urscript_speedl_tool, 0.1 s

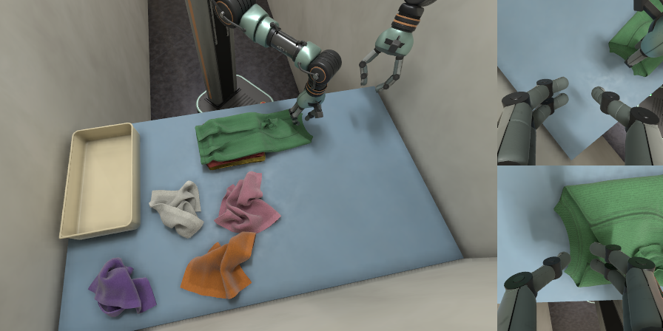R 195 712 498, -5 100 -1, -97 -5 -25, 24, tips 0 -21 146, 12 20 147, -12 20 147. L 376 553 515, -17 90 -41, -84 8 53, 29, tips 0 23 145, 12 -22 147, -12 -22 147. Base. Camera 760, 0 92 40, 100 0 0

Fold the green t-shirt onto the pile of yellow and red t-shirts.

speedl(in_tool([0.007, 0.001, 0.058, 0.00, 0.00, 0.00]), a=5) # right
rq_move(207) # right
set_thumb([0.000, 0.000, 0.000]) # right
set_index([0.000, 0.000, 0.000]) # right
set_middle([0.000, 0.000, 0.000]) # right
speedl(in_tool([0.000, 0.000, 0.000, 0.00, 0.00, 0.00]), a=5) # left
rq_move(198) # left
set_thumb([0.000, 0.000, 0.000]) # left
set_index([0.000, 0.000, 0.000]) # left
set_middle([0.000, 0.000, 0.000]) # left
set_base([0.000, 0.000, 0.00])
